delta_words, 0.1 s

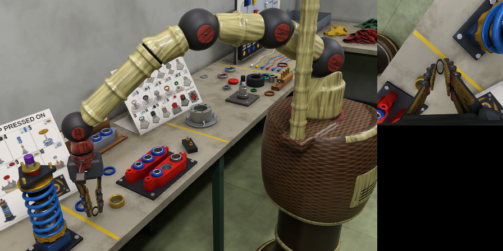R -321 740 866, 0 100 0, -99 0 -16, 18. Base. Camera 799, -2 48 88, 100 5 0

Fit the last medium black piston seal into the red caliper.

R right 16 up 23 near 2 cw 4 close 4 B500500500
